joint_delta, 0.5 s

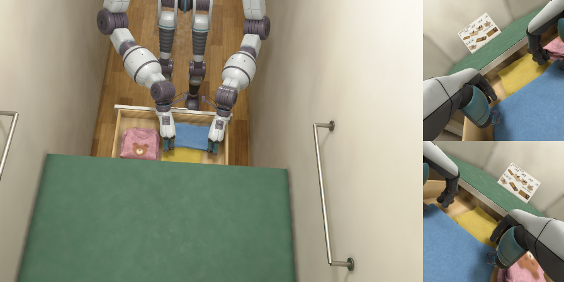R joints 25 17 -40 90 -4 -54 41, 680 -33 739, 18 3 -98, 98 11 18, 28, tips 21 34 153, 30 82 154, 6 83 155. L joints 17 19 -22 92 7 -49 20, 681 168 738, 17 -2 -98, -98 11 -18, 28, tips 22 -34 153, 30 -82 154, 6 -83 154. Torso joints 569. Base. Camera 1506 -3 2385, -46 9 -88, -2 99 11

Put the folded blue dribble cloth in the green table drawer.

R515494501478507508494500t500500500i500500500 L518496498478506504495499t500500500i500500500m500500500 B500500500
